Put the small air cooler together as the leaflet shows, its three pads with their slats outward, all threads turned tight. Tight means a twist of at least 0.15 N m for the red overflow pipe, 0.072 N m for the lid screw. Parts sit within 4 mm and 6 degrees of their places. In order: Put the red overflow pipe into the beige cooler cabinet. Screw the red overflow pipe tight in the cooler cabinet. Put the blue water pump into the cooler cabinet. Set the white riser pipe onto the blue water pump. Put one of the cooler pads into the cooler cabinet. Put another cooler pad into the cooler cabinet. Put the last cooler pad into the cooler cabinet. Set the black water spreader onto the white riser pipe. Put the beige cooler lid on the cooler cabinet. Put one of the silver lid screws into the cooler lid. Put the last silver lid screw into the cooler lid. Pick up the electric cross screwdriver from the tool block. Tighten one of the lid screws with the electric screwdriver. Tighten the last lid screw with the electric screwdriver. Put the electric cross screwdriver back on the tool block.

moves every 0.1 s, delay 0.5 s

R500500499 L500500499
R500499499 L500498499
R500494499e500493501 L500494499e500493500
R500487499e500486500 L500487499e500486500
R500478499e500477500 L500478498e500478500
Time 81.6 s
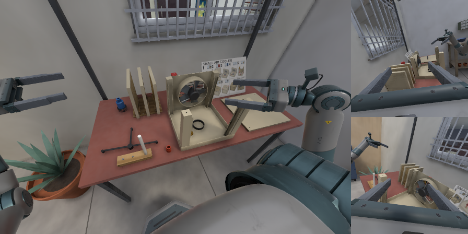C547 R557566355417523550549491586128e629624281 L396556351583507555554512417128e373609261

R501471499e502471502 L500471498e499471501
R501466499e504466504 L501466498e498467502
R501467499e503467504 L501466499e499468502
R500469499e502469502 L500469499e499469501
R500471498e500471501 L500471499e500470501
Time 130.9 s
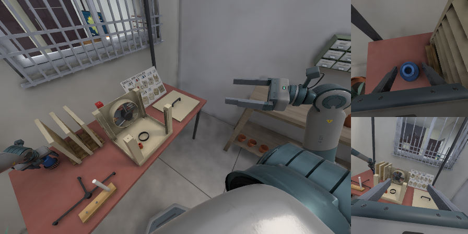C547 R557565355417523550549491586128e629623282 L298681332462588528559501580085e349577246

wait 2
L501500499500500500460
L501501499500500500490
L501501499500500500490
L500501499500500500490
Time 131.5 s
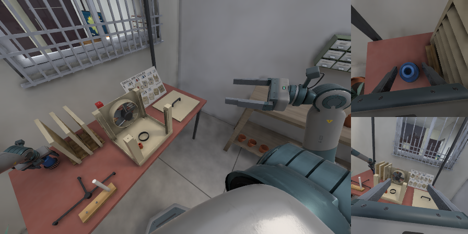C547 R557565355417523550549491586128e629623282 L298682332462588528559500580085e350577246

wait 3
L500490499
L500477499
L500455500
L501437500
L501422499
L501414499e486451478
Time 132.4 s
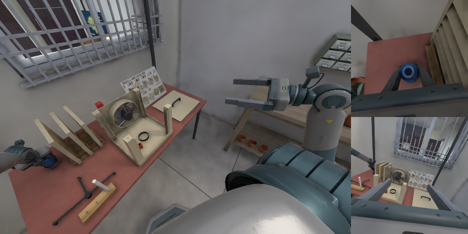C547 R557565355417523550549491586128e629623282 L298682332462588528559500580051e350577246

L501409499e488451479
L501408499e491451481
L503408499500501500500
L506409501500503500500
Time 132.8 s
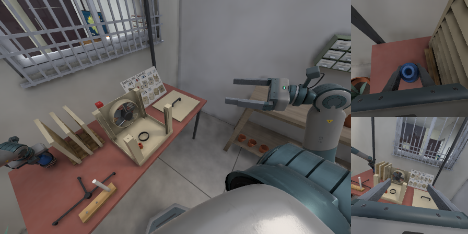C547 R557565355417523550549491586128e630623282 L298672332462588528559501581051e347571243

L515411505500506500500
L527415510500511500500
L545426517500518500500e501466492
L560439522500525500500
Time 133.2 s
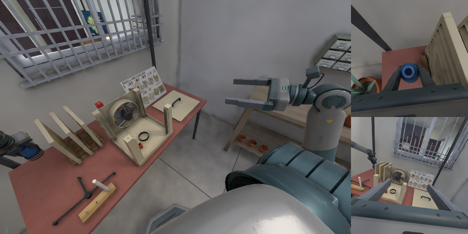C547 R557565355417523550549491586128e630623282 L298645332462588528559501580051e343556236

L574458528500530499500
L583473531500534499500
L588485533500536499500
L590492533500537500500e505495519
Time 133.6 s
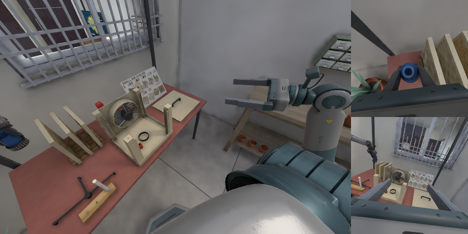C547 R557565355417523550549491586128e629623282 L301618333463588529564501577051e342545231

L591495533500537500500e506497522
L592495533501537499500e508496528
L591496532501537499500e510499533
L592496531501537499500e512501537
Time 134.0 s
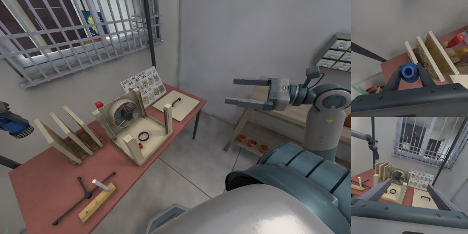C547 R557565355417523550549491586128e629623282 L321602341473588538583501556051e342537230

L591497530500537499500e515501541
L591498530500537499500e518502545
L589504529500535499500
L587512529501533500500
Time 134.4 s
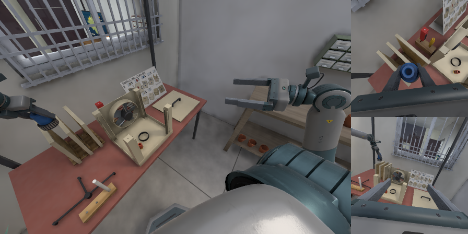C547 R557565355417523550549491586128e629623282 L348600351490588545598501520051e344537237

L583525527501529500500
L578537525501524500500
L569550522501518499500e527527545
L560560519501513499500e526532540
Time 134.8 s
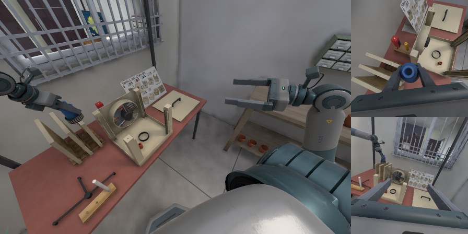C547 R557565355417523550549491586128e629623282 L377600361509589545598500481051e348537249

L551569516500508500500
L544574514
L540578513
L538580513
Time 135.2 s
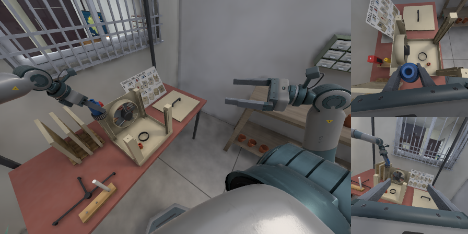C547 R557565355417523550549491586128e629623281 L403606370523589540586500450051e355542264

L537580513
L536580512
L534575511e536546522
L531569510e536542519
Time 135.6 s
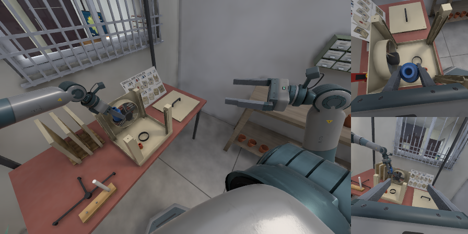C547 R557565355417523550549491586128e629623281 L420626376528588537580500440051e364553276

L525555508e531534515
L518541506e524526510
L510524503e515515507
Le507507503
